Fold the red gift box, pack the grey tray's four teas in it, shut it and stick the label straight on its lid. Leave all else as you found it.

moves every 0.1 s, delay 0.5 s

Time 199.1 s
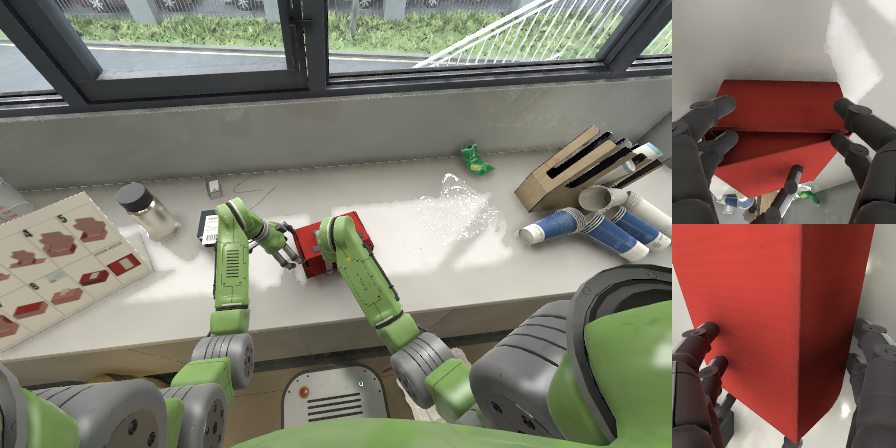C556 R494682348488593533531536412116t518434649i518566649m482566649r482435649e539636262 L466682350542590515466500594086t519551647i518449647m482447646r482554645e446640266 E493556

R498491508492499497500t500499500i500497501m500497501r500503501 Lm500512502
R497490509490500496500t500500499i500496501m500496501r500503501 Lr500487502
R496491511490500495500t500501500i500493502m500493501r500504501 Lm500513502r500486502
R496493513491500496500t500503500i500491502m500490502r500506501 Lr500485502
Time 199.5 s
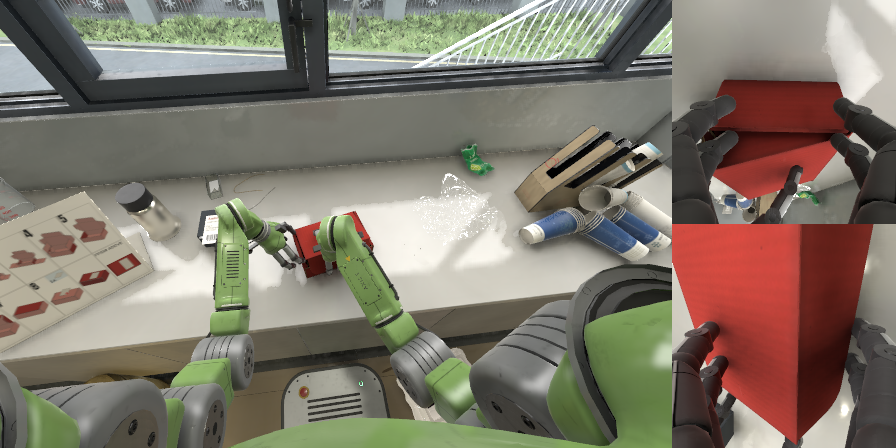C556 R493682348488594533532535412116t518435649i518566649m482566649r482435649e539635263 L466682350542590515466500594086t519551647i518449647m482447646r482554646e446640266 E493556

R496495513492500497500t500503501i500489503m500489503r500508502 Lr500484502
R496498513494500498500t500504501i500489503m500489503r500509502 Lm500514501
R496501512496500498500t500504501i500488502m500488502r500509502 Lr500485501
R496503512497500498500t500504501i500488502m500488502r500510502 Lm500515501r500484501
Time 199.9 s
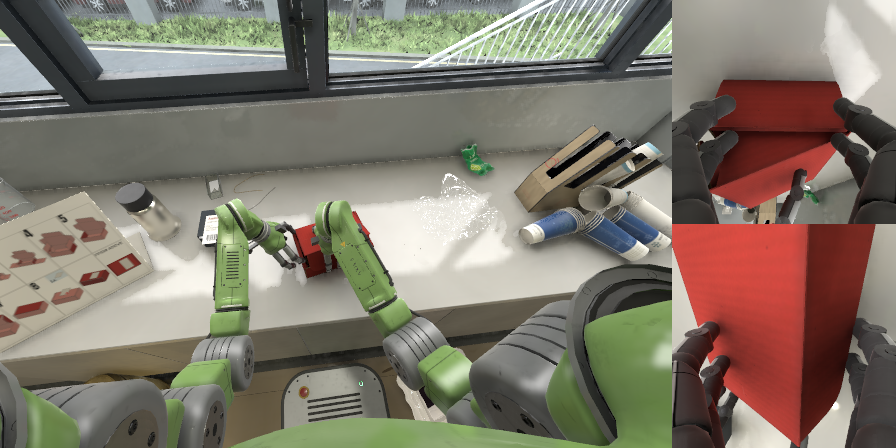C556 R493678350492597522533524409116t518435649i518567649m482567649r482437650e535632271 L466682351541590517466498594086t519551647i518449647m482447647r482555646e446640265 E493556

R497503510t500504501i500488502m500488502r500510502 Lr500483501
Rt500506500i500485500m500485500r500515500 Lm500516501
Rt500509499i500484499m500484499r500516499
Rt500509499i500485499m500485499r500517499 Lm500517501r500484502
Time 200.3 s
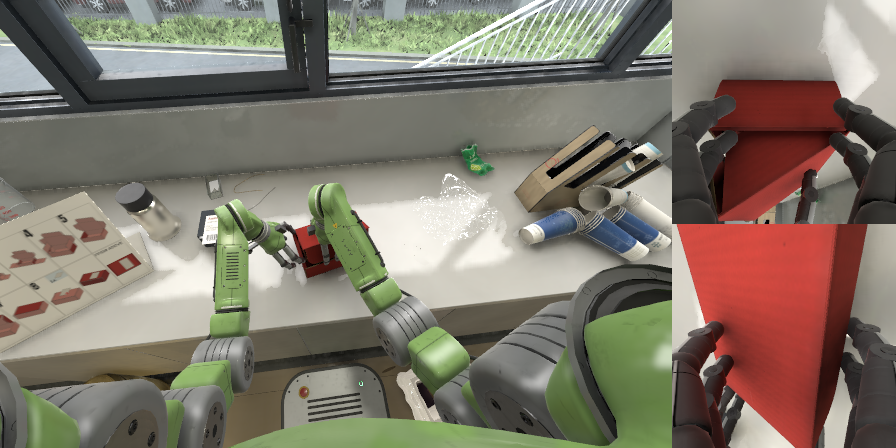C556 R491677354494599515534516407105t518439650i518560651m482560651r482441651e531628279 L466682351541589517466498594086t519551647i518449647m482447647r482554646e446640265 E493556

Rt500512498i500485497m500485497r500521497 Lr500484502
Rt500514497i500485496m500485496r500525496
Rt500517497i500484495m500484495r500529495 Lm500518501
Rt500518496i500484495m500484495r500527494 Lr500484502
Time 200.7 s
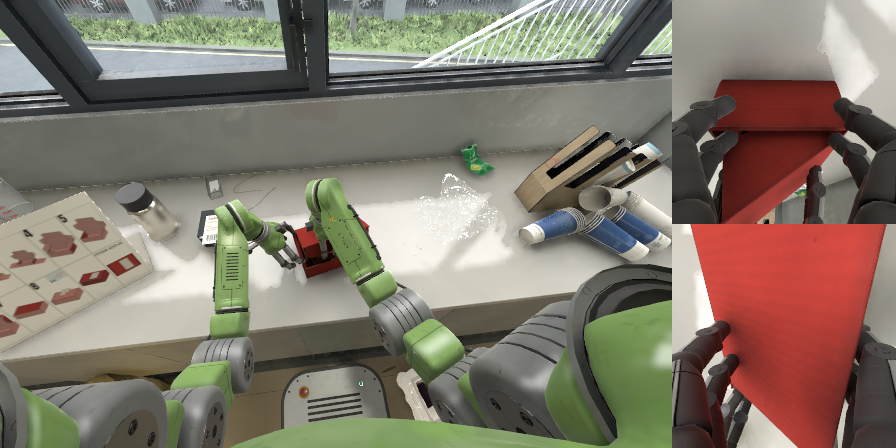C556 R491677356495599515534515407085t518446650i518547651m482547652r482448651e530628281 L466682350541589518465498594086t519551647i518449647m482447647r482552646e446640265 E493556

Rt500509498i500495498m500496498r500516497 Lm500519500
Rt500499500i500506500m500506500r500505499
Rt500494501i500513501m500513501r500499500 Lm500519500
Ri500509501m500509501 Lm500519500
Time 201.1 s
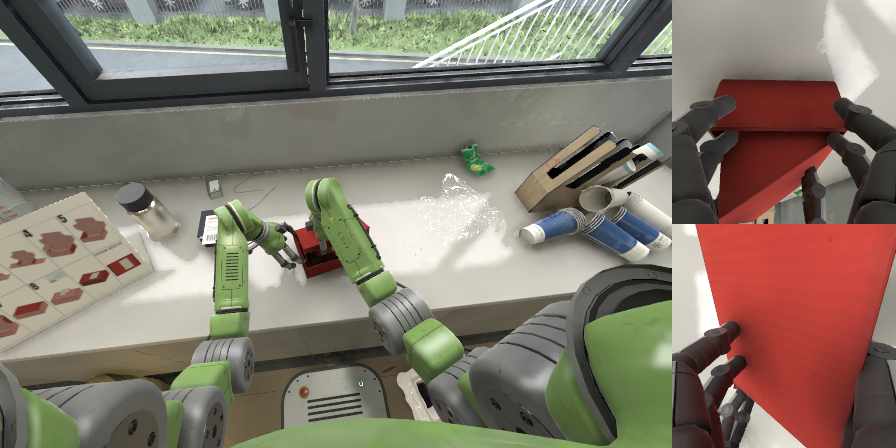C556 R491677356495599515534516407060t518458648i518533648m482533648r482458648e530628280 L466682350542589517465498594086t519551647i518449647m482447647r482551646e446640264 E493556

Rt500497500i500503500 Lr500483501
Rt500498500i500501500m500501500r500499500
Rt500497499i500502499m500502499r500497500 Lm500519501
Rt500498500i500503499m500503499r500496500
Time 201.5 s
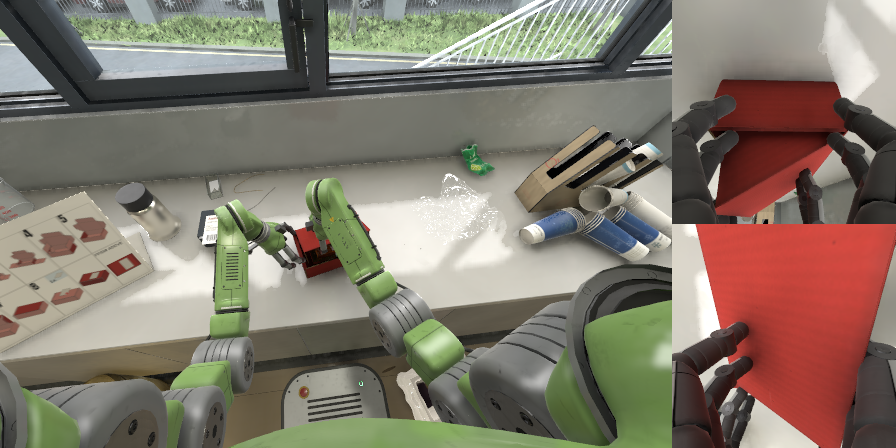C556 R491677356495599515534516407061t518460647i518537647m482537647r482460647e530628280 L466682350542589517465499594086t519551647i518449647m482448646r482551647e446640265 E493556

Rt500493500i500508499m500508499r500490500
Rt500489500i500513499m500513499r500483499
Ri500513499m500513499r500488500 Lm500520501r500483500
Ri500509499m500509499r500494500
